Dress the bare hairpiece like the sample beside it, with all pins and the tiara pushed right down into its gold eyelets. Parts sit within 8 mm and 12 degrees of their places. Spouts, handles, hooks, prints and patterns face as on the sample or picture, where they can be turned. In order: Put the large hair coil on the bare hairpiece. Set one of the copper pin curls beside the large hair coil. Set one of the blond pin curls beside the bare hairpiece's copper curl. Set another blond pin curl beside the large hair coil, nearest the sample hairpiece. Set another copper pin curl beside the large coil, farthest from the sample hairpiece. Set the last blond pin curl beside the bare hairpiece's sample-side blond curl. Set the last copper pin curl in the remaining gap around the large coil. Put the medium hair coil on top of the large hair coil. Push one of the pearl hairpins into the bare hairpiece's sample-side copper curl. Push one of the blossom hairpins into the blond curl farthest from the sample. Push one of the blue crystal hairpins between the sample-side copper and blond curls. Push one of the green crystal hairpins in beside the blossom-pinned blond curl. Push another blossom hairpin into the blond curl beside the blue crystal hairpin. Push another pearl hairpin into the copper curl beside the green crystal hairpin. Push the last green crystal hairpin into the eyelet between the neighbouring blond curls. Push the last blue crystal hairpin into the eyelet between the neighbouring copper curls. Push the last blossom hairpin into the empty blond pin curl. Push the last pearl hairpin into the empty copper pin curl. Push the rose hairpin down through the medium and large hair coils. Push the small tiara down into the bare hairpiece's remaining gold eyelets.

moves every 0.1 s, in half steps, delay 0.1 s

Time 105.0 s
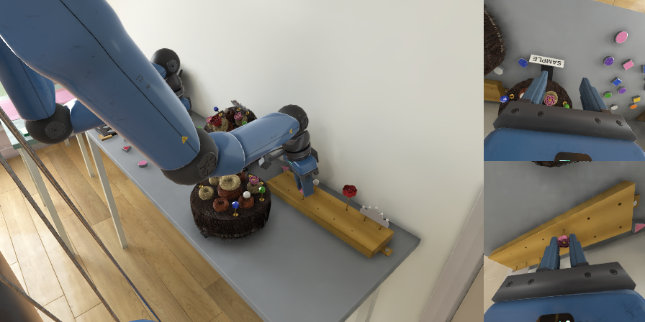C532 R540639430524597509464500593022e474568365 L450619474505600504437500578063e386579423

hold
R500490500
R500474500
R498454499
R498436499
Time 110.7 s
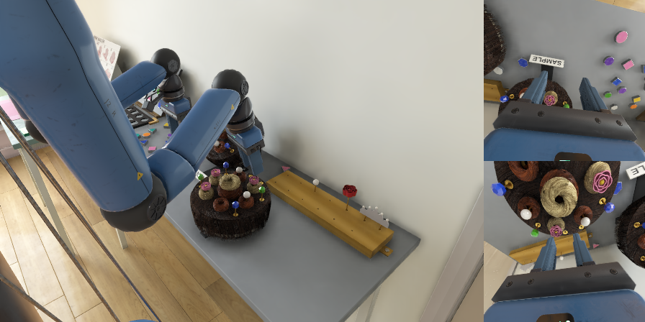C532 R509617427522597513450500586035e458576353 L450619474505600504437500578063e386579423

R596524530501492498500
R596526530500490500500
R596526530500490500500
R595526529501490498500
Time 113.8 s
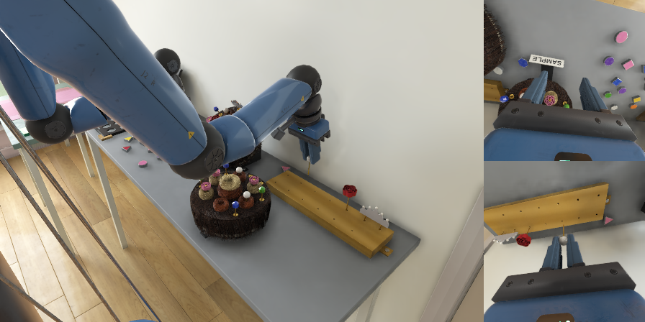C532 R538614433520597517437500578015e473569364 L450619474505600504437500578063e386579423

R406476451
R406482451
R404484450
R404482450
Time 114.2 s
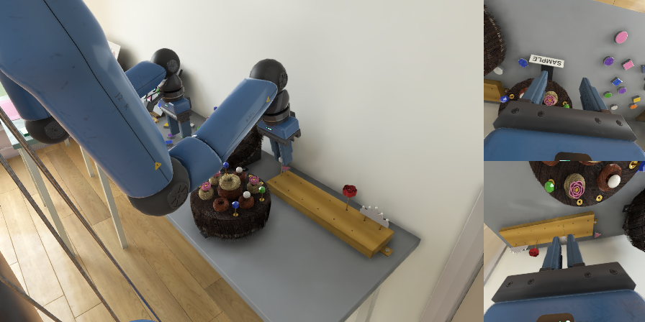C532 R517609422520596517437500578015e460576351 L450619474505600504437500578063e386579423

R404482450
R404482450
R406482451
R409494453
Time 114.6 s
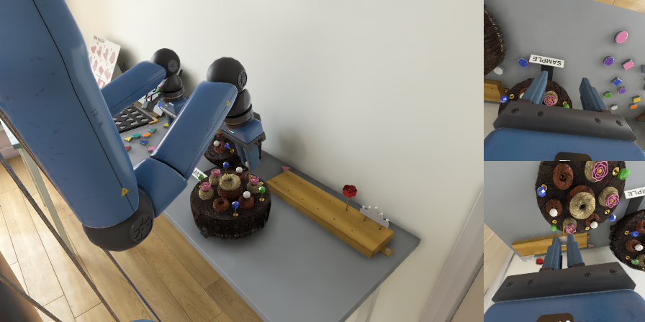C532 R496605411520596517437500578015e448579338 L450619474505600504437500578063e386579423

R420514459
R443530471
R472536485
R490528497
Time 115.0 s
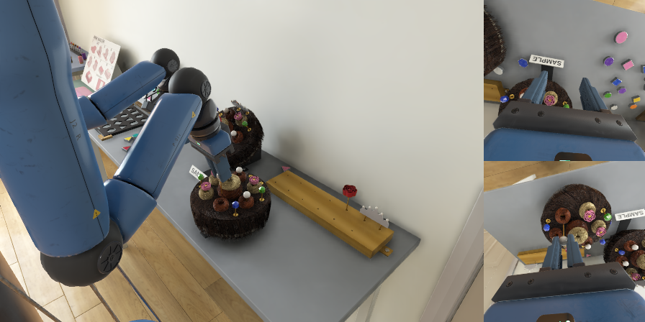C532 R484610405520597516437500578015e443579326 L450619474505600504437500578063e386579423

R499514502500500500500
hold
hold
hold
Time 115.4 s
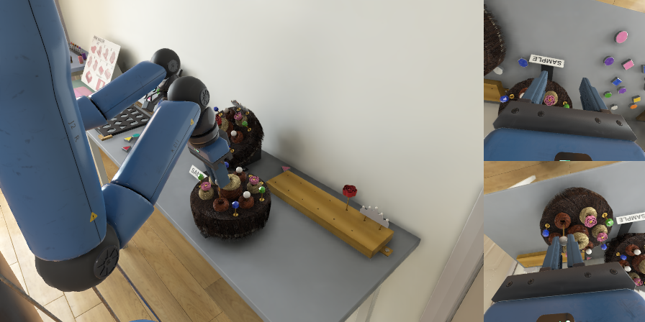C532 R484612405520597516437500578015e442579325 L450619474505600504437500578063e386579423

R500510496
R501522494
R502532497
R501538498
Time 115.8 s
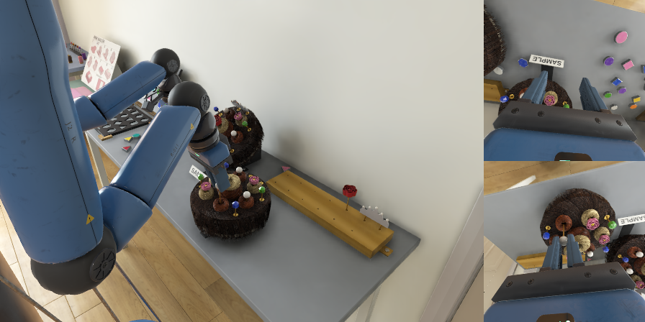C532 R484616404520597516437500578015e442579324 L450619474505600504437500578063e386579423

R500540500
R500536500
R500530500
R500524500
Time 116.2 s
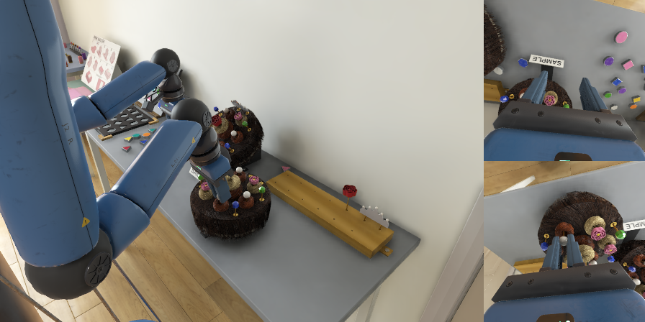C532 R484623405520597516437500578015e441579322 L450619474505600504437500578063e386579423

R501516498
R501512498
R501506498
R501500498
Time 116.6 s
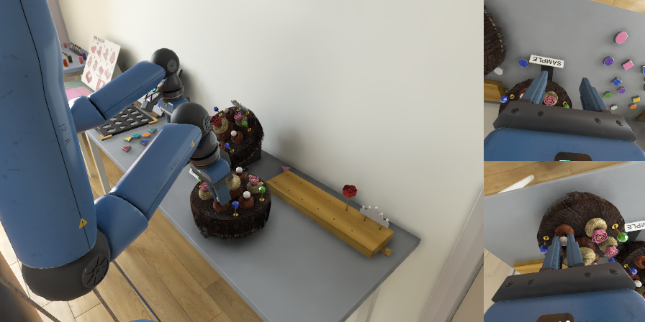C532 R484624405521596517437500578015e441579322 L449619474505600504437500578063e386579423

hold
hold
hold
R499498497500500500525
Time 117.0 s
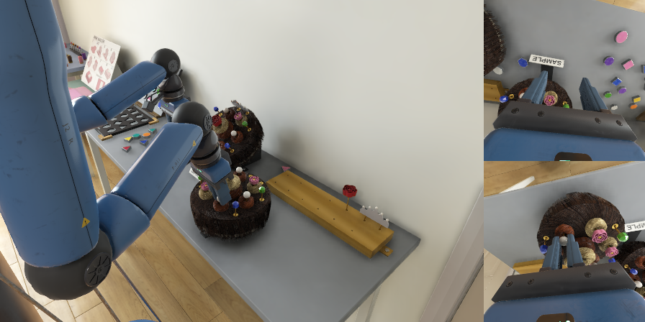C532 R484624405520597517437500578015e441579322 L450619474505600504437500578063e386579423

hold
R500500500
hold
hold
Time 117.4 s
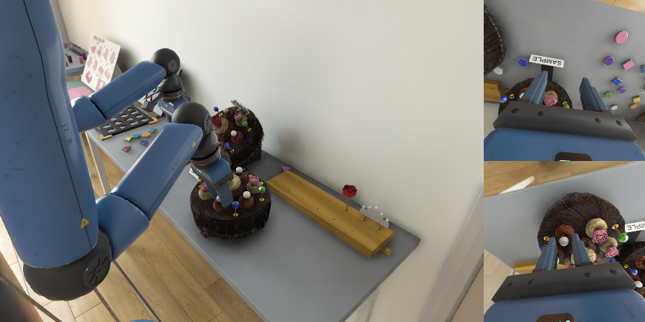C532 R484624404520597516437500578040e441579322 L450619474505600504437500578063e386579423

R500498500
R500496500
R500486500
R503474502
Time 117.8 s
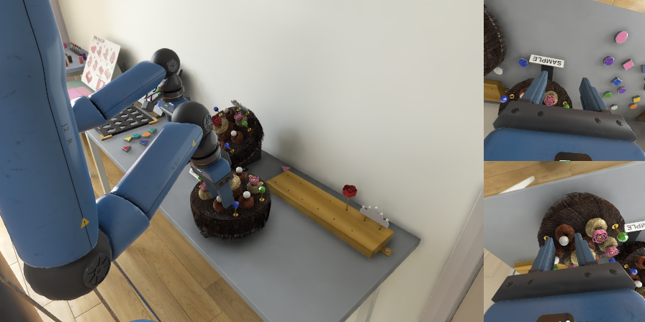C532 R484623404520597516437500578040e441579322 L450619474505600504437500578063e386579423

R519462504501496498500
R538458506502492497500
R566474511501492498500
R591492515501490498500
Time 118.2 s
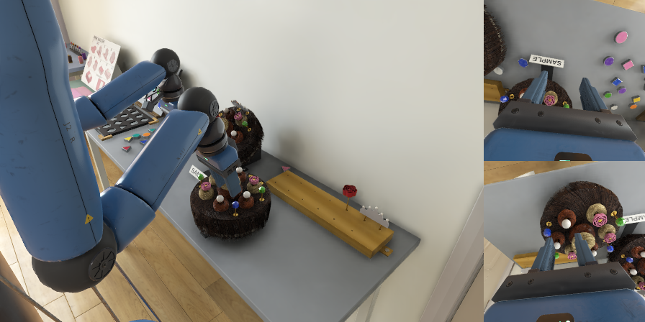C532 R492615406520596518434500575040e443579328 L450619474505600504437500578063e386579423

R604502518501490498500
R605504519502490497500
R604504518502490497500
R602504517502490497500
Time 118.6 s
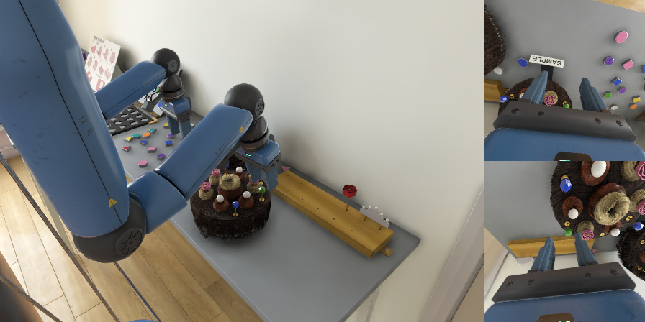C532 R515616410520596521428500569040e452579339 L450619474505600504437500578063e386579423

R602502517502490497500
R601502518502490497500
R603502519502492497500
R604504518501492498500
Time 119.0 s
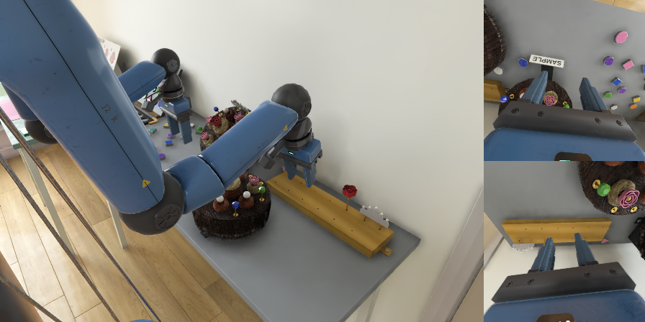C532 R538617414520595524423500564040e466575349 L450619474505600504437500578063e386579423

R602504517501490498500
R601504518504490498500
R592510518504490498500
R576518513502490497500
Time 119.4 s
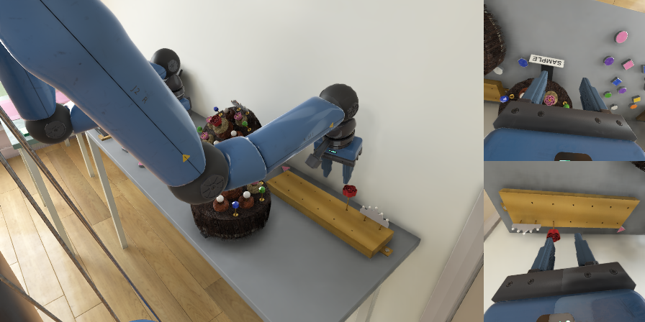C532 R560618417519594527418500557040e483567357 L450619474505600504437500578063e386579423

R547526507
R519530504501496498500
R503520502
hold
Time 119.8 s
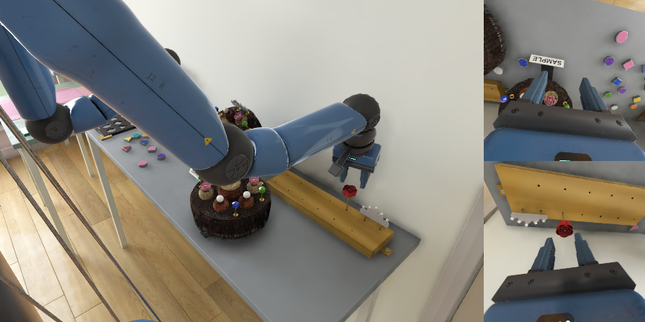C532 R567624418519594529416500554040e488564359 L450619474505600504437500578063e386579423

hold
R497500501
hold
hold
R498498499500500500506
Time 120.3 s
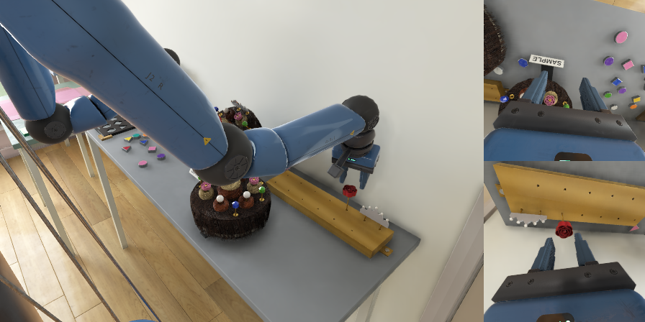C532 R566624419519594529416500554040e488564359 L450619474505600504437500578063e386579423

R498498499
hold
R500500500
R500504500
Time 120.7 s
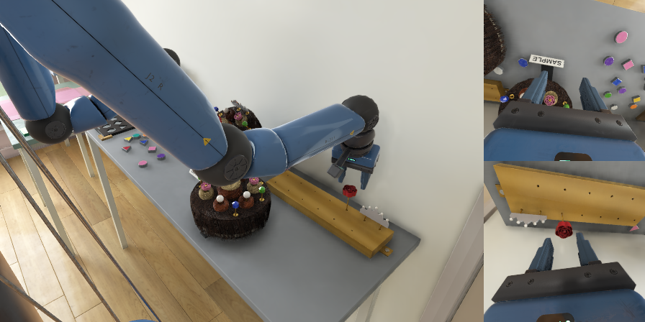C532 R566624419519594529416500554046e488564359 L450619474505600504437500578063e386579423

R499514502
R499522502
R501528503
R500528500
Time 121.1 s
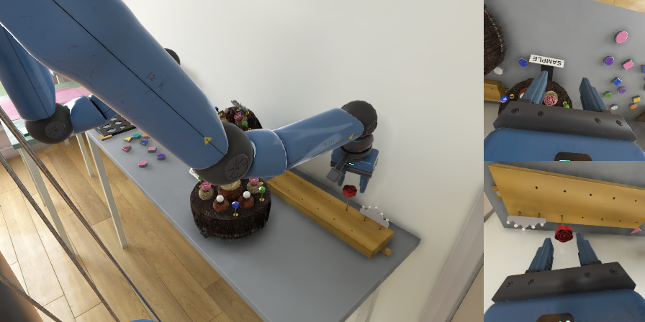C532 R566628419519594529416500554046e488563359 L450619474505600504437500578063e386579423

R498524499
R498516499
hold
R500500500
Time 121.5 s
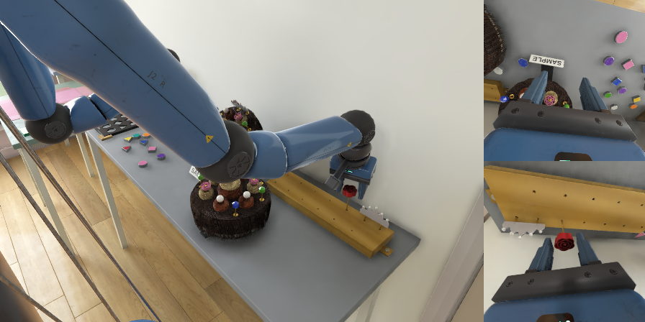C532 R566632419519594529416500554046e489563360 L450619474505600504437500578063e386579423

hold
hold
R500500500500500500478
hold
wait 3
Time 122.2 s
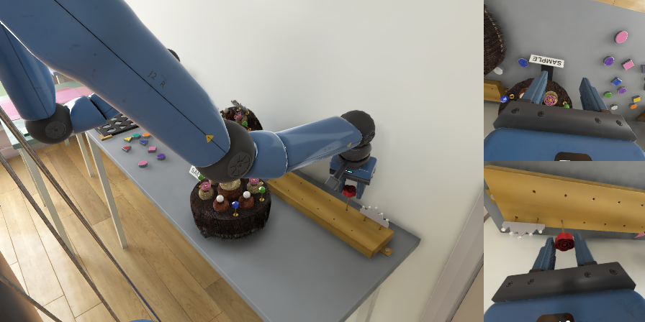C532 R566632419519594529416500554032e489563360 L450619474505600504437500578063e386579423

hold
R500490500500500500492
R500474500
R498456499
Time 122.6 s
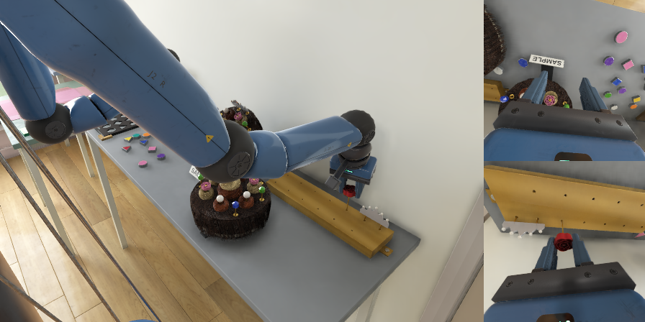C532 R566631419519594529416500554031e488563360 L450619474505600504437500578063e386579423

R496438500
R479426499
R453422500
R427436501
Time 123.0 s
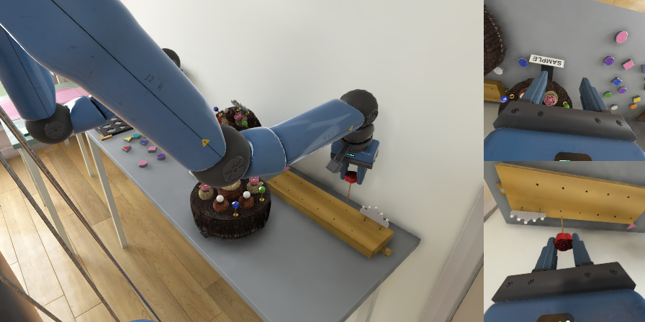C532 R564619419519594529416500554031e486565358 L450619474505600504437500578063e386579423

R408454501
R398470502
R394476502
R394478502
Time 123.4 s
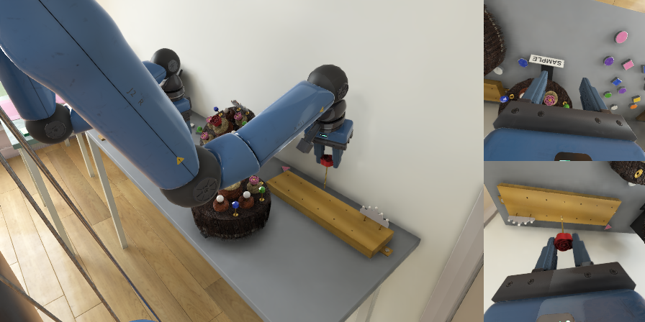C532 R543607419519594529416501555031e470573353 L450619474505600504437500578063e386579423

R394478502
R394478502
R394478502
R394478502
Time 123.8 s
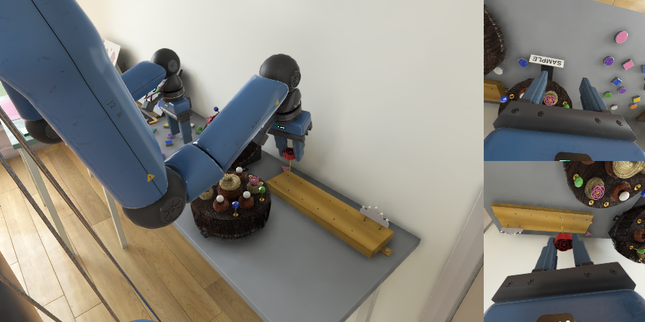C532 R520602419519594529416501555031e458577347 L450619474505600504437500578063e386579423

R396478503
R398478502
R404480501
R425490502
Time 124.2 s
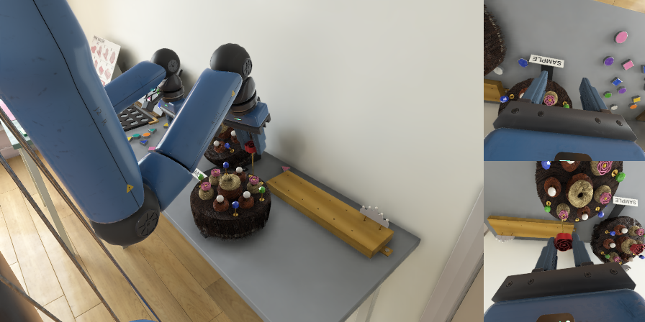C532 R498596420519594529416501555031e450579341 L450619474505600504437500578063e386579423

R452508502
R478514501
R493510500
hold
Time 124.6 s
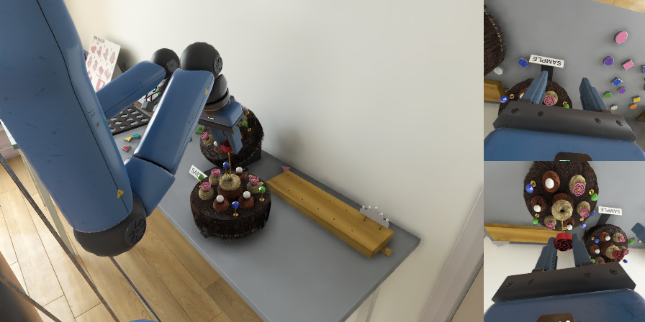C532 R489597420519594528416500554031e448579339 L450619474505600504437500578063e386579423

hold
hold
R499512502
R499526502
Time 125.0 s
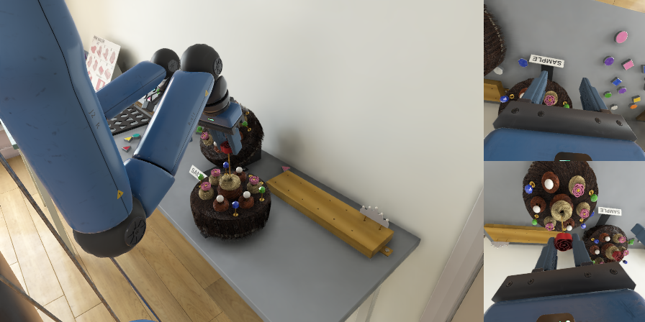C532 R489599420519594528416500554031e448579338 L450619474505600504437500578063e386579423

R499536502
R500542500
R500546500
R500544500
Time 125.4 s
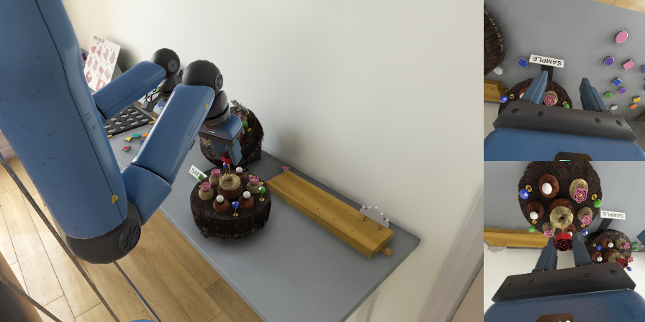C532 R489608420519594528416500554031e447579335 L450619474505600504437500578063e386579423

R498542499
R498540499
R500534500
R500528500
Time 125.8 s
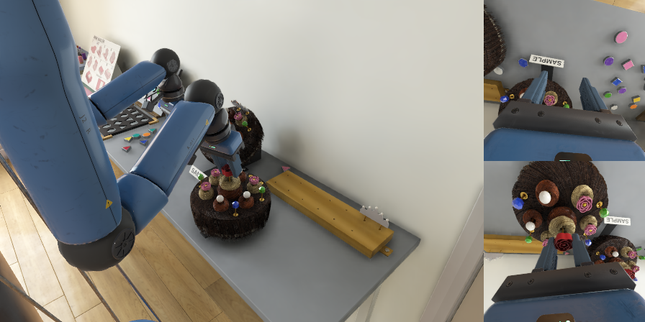C532 R489616420519594528416500554031e446579333 L450619474505600504437500578063e386579423

R500516500
hold
R500506500
R500502500
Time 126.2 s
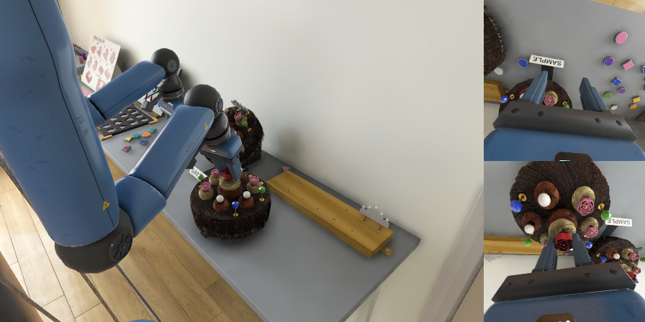C532 R489617420519594529416501554031e445579333 L450619474505600504437500578063e386579423

R500500500
hold
hold
hold
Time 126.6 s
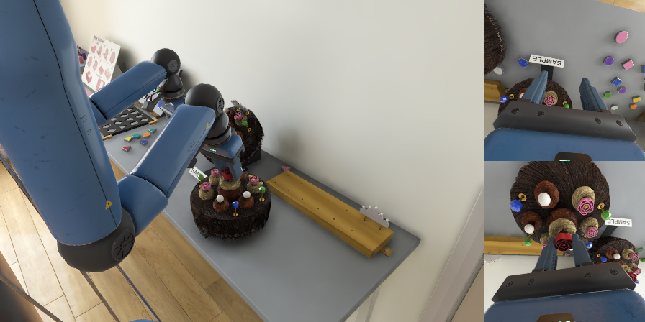C532 R489617420519594528416500554031e446579333 L450619474505600504437500578063e386579423

R500500500500500500540
R500500500500500500540
R500500500500500500540
R500500500500500500540
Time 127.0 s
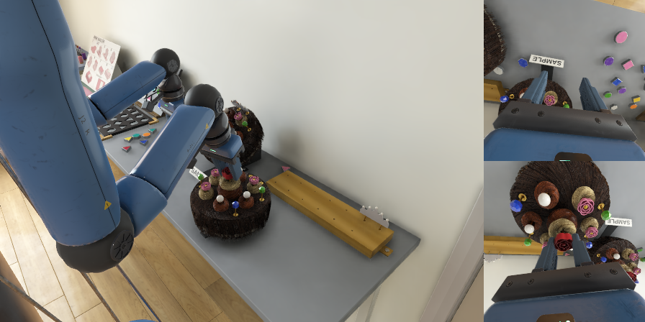C532 R489617420519594529416500554040e445579333 L450619474505600504437500578063e386579423

R500500500500500500540
R500498500500500500538
hold
hold
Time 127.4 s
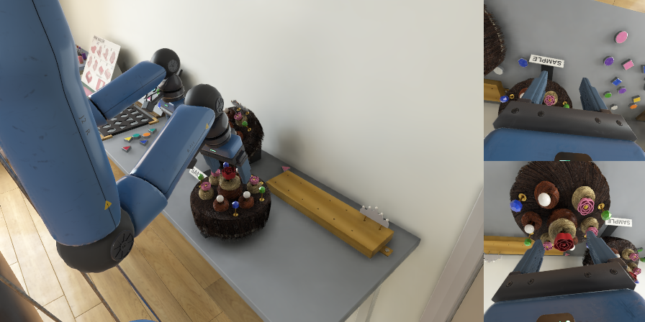C532 R489617420519594529416500554092e446579333 L450619474505600504437500578063e386579423

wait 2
R500494500
R500480500
R505464499500502500500
R519450495500506500500
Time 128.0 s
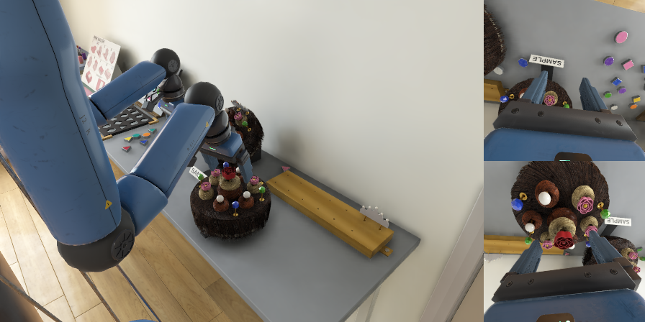C532 R489614420519594529416500555092e446579334 L450619474505600504437500578063e386579423

R545462492500508500500
R575492487500508500500
R595514485500510500500
R601526483500510500500
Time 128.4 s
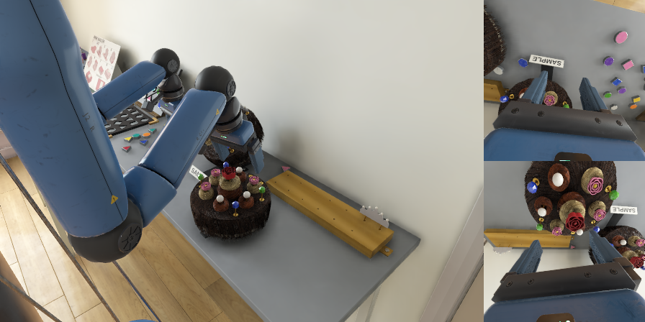C532 R501608418521594528420500559092e450579339 L450619474505600504437500578063e386579423

R602528482500508500500
R599528482500508500500
R599528482500510500500
R599528482501510498500
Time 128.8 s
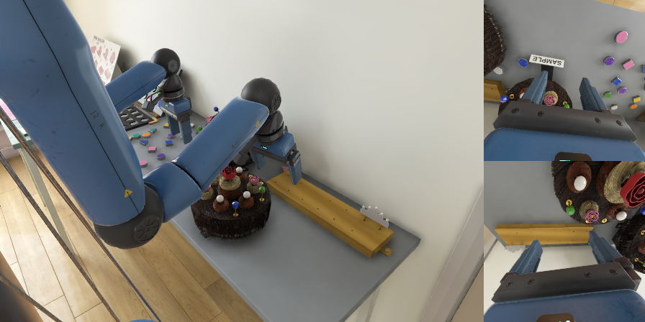C532 R523615414521594526424499565092e458578344 L450619474505600504437500578063e386579423

R599528482501508498500
R599530482498508499500
R599530482498510499500
R598528484501510498500
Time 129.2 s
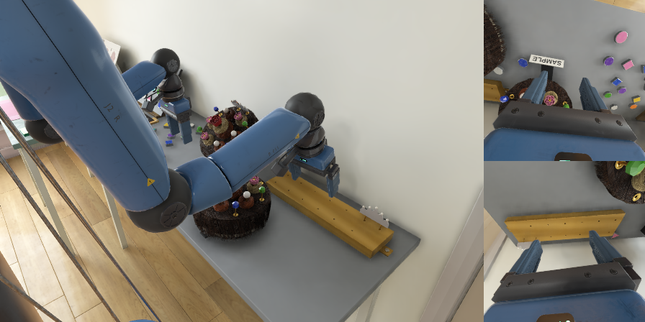C532 R543620411523594525427499569092e466575348 L450619474505600504437500578063e386579423

R598528484501508498500
R599528482498508499500
R594530484498508499500
R588536485501508498500
